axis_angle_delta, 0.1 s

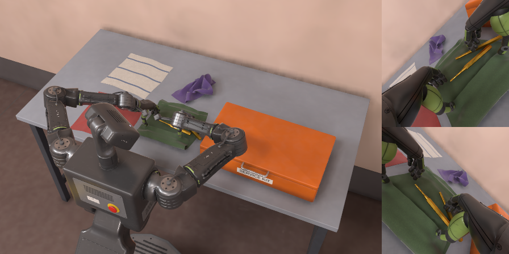R 525 -28 39, 5 4 -100, 97 22 6, 55, tips 15 12 124, 21 82 125, 4 82 125, -12 82 122, -28 85 110. L 528 137 37, 3 -6 -100, -95 30 -5, 55, tips 15 -12 125, 21 -82 125, 4 -82 125, -12 -82 121, -27 -84 110. Base. Camera -691 -660 1562, 61 29 -74, 41 -91 -2

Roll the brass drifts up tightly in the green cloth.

right position: 0.1 0.1 0.2; rotation: 0.19 0.43 -0.88 0.6; gripper: 5.1; thumb: 0.0 0.7 0.0; index: 0.0 -0.6 0.0; middle: 0.0 -0.6 0.0; ring: 0.0 -0.6 0.0; little: 0.0 -0.5 0.0
left position: 0.1 0.1 0.2; gripper: 5.3; thumb: 0.0 -0.3 0.0; index: 0.0 0.2 0.0; middle: 0.0 0.3 0.0; ring: 0.0 0.2 0.0; little: 0.0 0.4 0.0
base: 0.0 0.0 0.0
